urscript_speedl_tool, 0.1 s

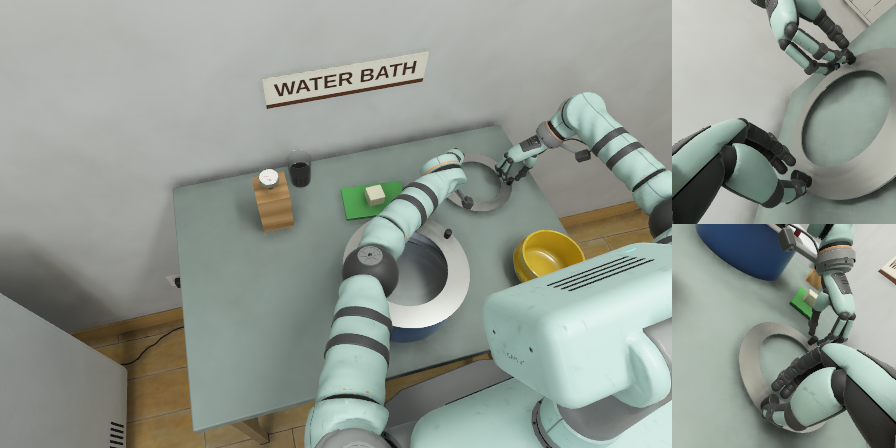R 434 833 642, 4 99 -11, -100 4 -3, 16, tips 13 25 105, 18 53 106, 4 54 106. L 274 833 655, -4 96 29, -52 23 -83, 17, tips 13 -25 105, 18 -54 105, 4 -55 105. Base. Camera 870, 1 85 52, 100 -1 0

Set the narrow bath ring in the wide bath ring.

speedl(in_tool([0.003, -0.002, 0.010, 0.00, 0.00, 0.00]), a=5) # right
rq_move(240) # right
set_thumb([0.001, 0.025, -0.009]) # right
set_index([0.000, -0.028, -0.009]) # right
set_middle([0.000, -0.027, -0.009]) # right
speedl(in_tool([0.005, 0.006, 0.011, 0.00, 0.00, 0.00]), a=5) # left
rq_move(230) # left
set_thumb([0.001, -0.019, 0.001]) # left
set_index([0.000, 0.024, 0.001]) # left
set_middle([0.000, 0.020, 0.001]) # left
set_base([0.000, 0.000, 0.00])
